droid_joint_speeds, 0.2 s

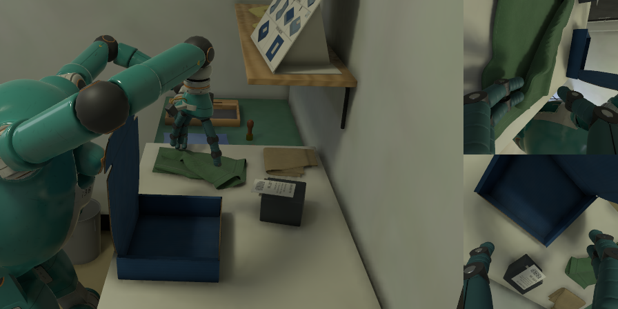R joints 134 65 -88 99 121 -95 -70, 445 -144 237, 0 0 -100, -67 74 0, 126, tips 0 -75 146, 12 74 147, -12 74 147. L joints 31 102 -34 103 -17 65 -104, 381 308 59, 1 -86 -51, 0 -51 86, 46, tips 0 32 145, 12 -31 147, -12 -31 147. Torso joints 446. Base. Camera 474 -1273 765, 4 90 -43, 100 -3 4

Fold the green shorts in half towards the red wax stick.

[0.00, 0.00, 0.00, 0.00, 0.00, 0.00, 0.00, 0.00, 0.000, 0.000, 0.000, 0.000, 0.000, 0.000, 0.000, 0.000, 0.000, 0.17, 0.23, 0.06, -0.02, -0.24, 0.11, 0.33, 0.64, 0.000, 0.000, 0.000, 0.000, 0.000, 0.000, 0.000, 0.000, 0.000, 0.000, 0.000, 0.000, 0.00]
